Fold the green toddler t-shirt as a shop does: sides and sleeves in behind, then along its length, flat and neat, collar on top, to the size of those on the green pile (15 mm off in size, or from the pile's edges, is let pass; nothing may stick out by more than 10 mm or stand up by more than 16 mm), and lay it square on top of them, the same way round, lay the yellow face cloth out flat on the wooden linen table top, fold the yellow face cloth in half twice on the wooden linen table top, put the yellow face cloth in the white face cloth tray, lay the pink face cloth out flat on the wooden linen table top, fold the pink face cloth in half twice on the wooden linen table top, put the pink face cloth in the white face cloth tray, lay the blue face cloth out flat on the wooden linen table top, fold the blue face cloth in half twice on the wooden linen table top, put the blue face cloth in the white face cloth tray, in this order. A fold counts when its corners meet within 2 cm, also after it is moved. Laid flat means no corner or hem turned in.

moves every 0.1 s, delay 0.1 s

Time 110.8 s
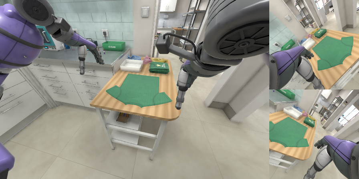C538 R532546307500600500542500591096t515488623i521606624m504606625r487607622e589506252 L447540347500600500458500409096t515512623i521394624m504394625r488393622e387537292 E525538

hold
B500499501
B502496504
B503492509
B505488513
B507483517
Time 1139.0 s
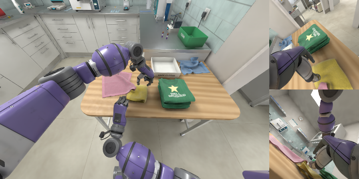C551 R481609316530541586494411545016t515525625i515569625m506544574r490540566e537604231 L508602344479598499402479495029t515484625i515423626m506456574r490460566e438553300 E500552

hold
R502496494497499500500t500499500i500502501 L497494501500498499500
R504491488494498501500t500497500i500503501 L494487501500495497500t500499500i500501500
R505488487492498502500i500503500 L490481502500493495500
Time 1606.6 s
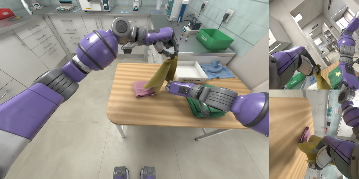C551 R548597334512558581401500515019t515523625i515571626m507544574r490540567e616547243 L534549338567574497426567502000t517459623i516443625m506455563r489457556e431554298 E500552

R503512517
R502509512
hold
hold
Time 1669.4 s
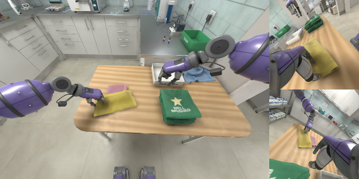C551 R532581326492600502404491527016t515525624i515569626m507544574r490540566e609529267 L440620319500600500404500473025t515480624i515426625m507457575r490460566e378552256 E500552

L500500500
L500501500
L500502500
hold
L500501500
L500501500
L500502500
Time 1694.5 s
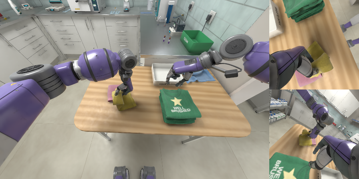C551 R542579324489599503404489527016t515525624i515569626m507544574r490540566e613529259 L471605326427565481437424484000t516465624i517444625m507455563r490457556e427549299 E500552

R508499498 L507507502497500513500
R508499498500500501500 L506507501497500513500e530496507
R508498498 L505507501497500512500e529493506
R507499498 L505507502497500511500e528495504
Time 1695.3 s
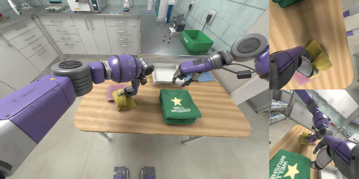C551 R547578322487599504405486526016t515525624i515569626m507544574r490540566e615529254 L475609326410538477463407491000t516465624i518445624m507455563r490457556e447548302 E500552

R504500499 L502505500499500506500
L501503500
L500502500500501501500
R500500500
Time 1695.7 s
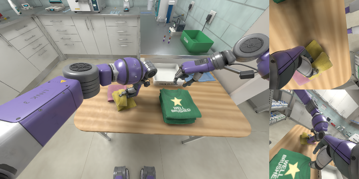C551 R549578322487599504405486526016t515525624i515569626m507544574r490540566e616529253 L475611327408531477470405492000t516465624i518445624m507455563r490457556e454550301 E500552

L500500500
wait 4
L501501500t502474489i503523489m500500501r500500501
L501502500t504468485i505528485
L501503499t503471487i504526487
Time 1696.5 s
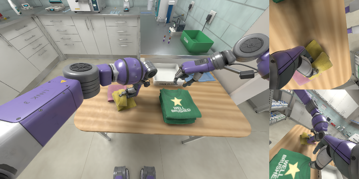C551 R549578322487599503405486526016t515525624i515569626m507544574r490540566e616529253 L475611327408531477470405492000t516464624i517445624m507455563r490457556e454550301 E500552

L501502499t503472488i504524488
L501500499t502478491i503518492m500500502r500501502
L500498500t501492497i501505498m500503504r500501505
L499497500t499502500i498495501m500500506r500500507
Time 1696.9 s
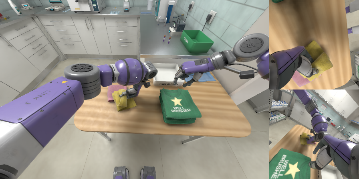C551 R549578322487599503405486526016t515525624i515569626m507544574r490540566e616529253 L476611326408531477470405492000t517464624i522445625m507455565r490458558e454550300 E500552

L499497500t498503500i494495501m500501508r500501506
L499497500t500506500i496491500r500501505
L499496500t500504500i496495499m499500504
L499496500t500506500i496492499r500501501
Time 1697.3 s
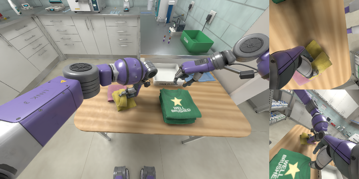C551 R549578322487599503405486526016t515525624i515569626m507544574r490540566e616529253 L475610326408531477470405492007t515469624i516437625m507457573r490459565e453550301 E500552

L499497500t500503500i499497500
L499497499t500505500i500496500
L499497499e500494502
L499497500t500505500i500496500
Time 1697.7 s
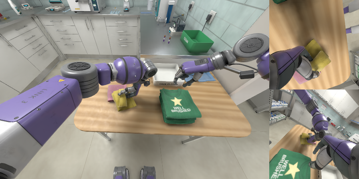C551 R549578322487599503405486526016t515525624i515569626m507544574r490540566e616529253 L475609326408531477470405492014t515473624i515433625m506456574r490460566e453549301 E500552

L499497500500499500500t500503500
L499497500t500505500i500495500
L499497500t500503500i500497500
L499497500t500506500i500495500
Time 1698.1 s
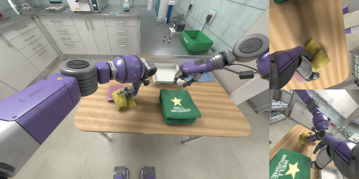C551 R549578322487599503405486526016t515525624i515569626m507544574r490540566e616529254 L475608326408531476470405492022t515479624i515427625m506456574r490460566e452547302 E500552

L499497499t501503500i500498500e499495502
L499497499t501506500i500495500e499494502
L499497500t500502500i500498500
L499497500t500506500i500494500
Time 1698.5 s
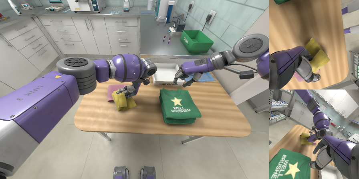C551 R549578322487599503405486526016t515525624i515569626m507544574r490540566e616529254 L474607326408531476470405492028t515483624i515423625m506456574r490460566e452546302 E500552

L499497500t500502500i500498500
L499497500t500506500i500494500
L499497500t500502500i500498500e499494502
L499497500t500506500i500494500
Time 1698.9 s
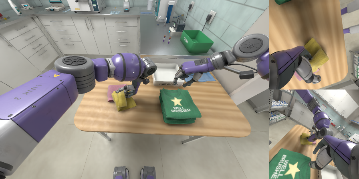C551 R549578322487599503405486526016t515525624i515569626m507544574r490540566e616529254 L474605326408531476470405492036t515488624i515419625m506456574r490460566e451545302 E500552

L499497500t500502500i500499500
L499497500t500507500i500494500
L499497499t500505500
hold
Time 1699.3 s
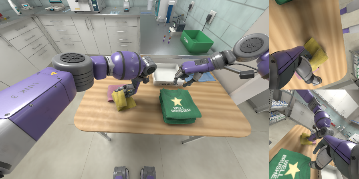C551 R549578322487599503405486526016t515525624i515569626m507544574r490540566e616529253 L473604326408531476470405492043t515493624i515414625m506456574r490460566e450543303 E500552

L500499500
hold
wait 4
L504500501
L508500502t500499500i500501500
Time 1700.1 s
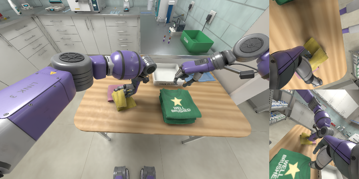C551 R549578322487599503405486526016t515525624i515569626m507544574r490540566e616529253 L473603326408531476470405492049t515497624i515410625m506456574r490460566e451543303 E500552

L511500503
L510500503
L510500503t500499500i500501500
L510500503
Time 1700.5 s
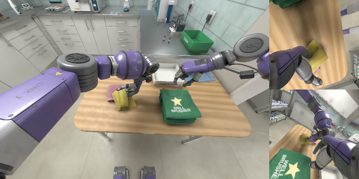C551 R549578322487599503405486526016t515525624i515569626m507544574r490540566e616529253 L477603327408531476470405492048t515496624i515411625m506456574r490460566e454543302 E500552

L510500503t500499500i500501500
L510500503i500501500
L510501503t500495500i500506500m500500499
L509501502t500499500i500501500m501500500
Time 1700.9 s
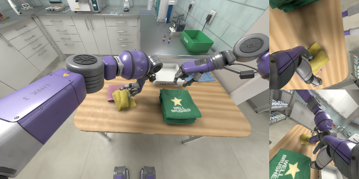C551 R549578322487599503405486526016t515525624i515569626m507544574r490540566e616529253 L482603328408531476470405492046t515495624i515412625m506456574r490460566e461544301 E500552

L506500501m500500501
Lt500501500m500500501
hold
hold
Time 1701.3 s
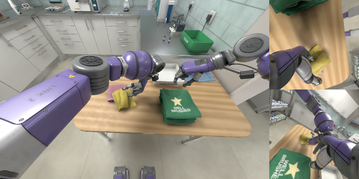C551 R549578322487599503405486526016t515525624i515569626m507544574r490540566e616529253 L484604328408531476470405492044t515494624i515413625m506456574r490460566e463544301 E500552

hold
L500497501501500497500
L500493502501500494500t500499500i500501500
L499490502502500491500
L499489501503500490500
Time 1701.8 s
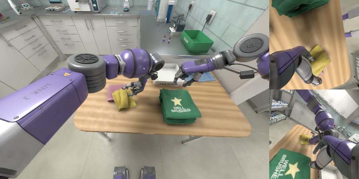C551 R549578322487599503405486526016t515525624i515569626m507544574r490540566e616529253 L484602329411538477463408491043t515493624i515413625m506456574r490460566e458542302 E500552

L498488501503500489500t500499500
L498488502503500488500i500501500
L497488502503500488500t500495500i500506500m500500499
L498488501503499487500t500498500i500502500m501500500e471491501
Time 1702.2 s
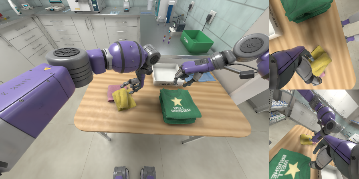C551 R549578322487599503405486526016t515525624i515569626m507544574r490540566e616529253 L483597330418553480448415487041t515492624i515415625m506456574r490460566e447539304 E500552

L497490501503499486500t500496500i500504500m500500499e470492500
L496491501503500485500t500501500i500498500m500500501
L495494500504500484500t500501500
L494495500504500483500i500498500
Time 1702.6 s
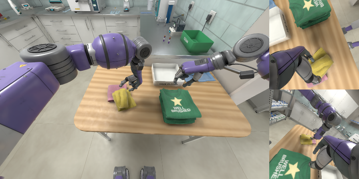C551 R549578322487599503405486526016t515525624i515569626m507544574r490540566e616529253 L483594330429568482434427483038t515490624i515417625m506456574r490460566e438537303 E500552

L493497499504500483500
L492497499504500483500
L490497498504500482500m500500499
L488497498504500482500
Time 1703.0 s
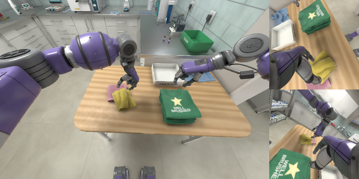C551 R549578322487599503405486526016t515525624i515569626m507544574r490540566e616529253 L481593330448584487418446479040t515491624i515416625m506456575r490460566e423539300 E500552

L487498498504499482500
L487498498505499482500t500499500i500501500
L487499498505500481500
L488499497504500481500e466508474
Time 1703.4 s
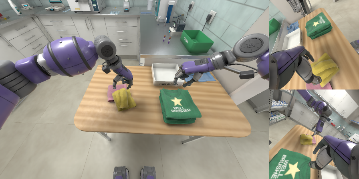C551 R549578322487599503405486526016t515525624i515569626m507544574r490540566e616529253 L476593329475597494406474476039t515490624i515416625m506456574r490460566e403544289 E500552

L488500497504500482500
L488500498505500482500i500501500
L489501498504500482500
L489501498504500482500
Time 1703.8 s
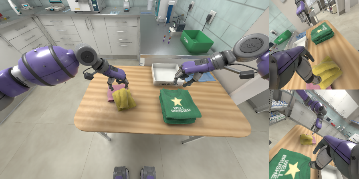C551 R549578322487599503405486526016t515525624i515569626m507544574r490540566e616529253 L473593329497600500403497475038t515490624i515417625m506456574r490460566e394546281 E500552

L490503498504500483500
L491504498504500483500
L492506498504500484500
L492507499504500484500
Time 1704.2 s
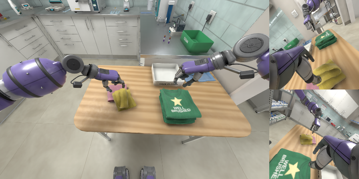C551 R549578322487599503405486526016t515525624i515569626m507544574r490540566e616529253 L469594328524597506406525476038t515490624i515417625m506456574r490460566e385552268 E500552

L493508499504500485500
L493508499504500486500
L493508498503500487500t500499500
L494508498503500487500
